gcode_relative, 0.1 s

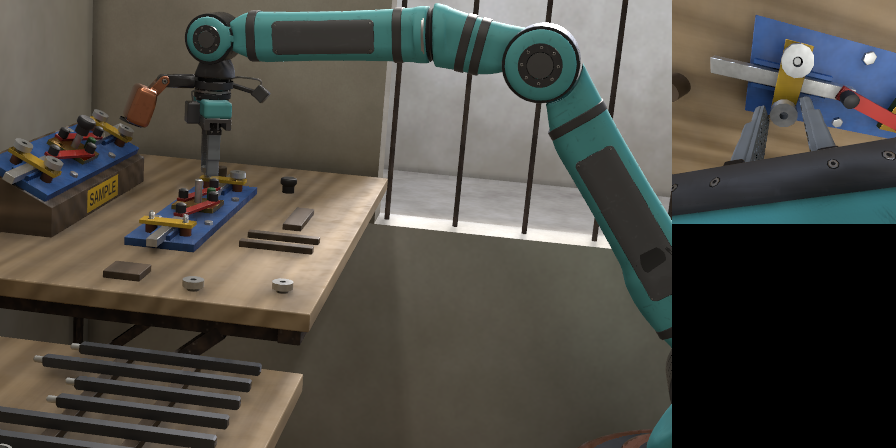R 944 38 51, 0 0 -100, -54 84 0, 35. Camera 250 1839 447, 24 -94 -24, -96 -26 7

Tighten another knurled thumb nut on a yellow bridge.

G91 G1 X0.0 Y-0.1 Z-0.6 A-0.1 B0.0 C12.0 S35.2
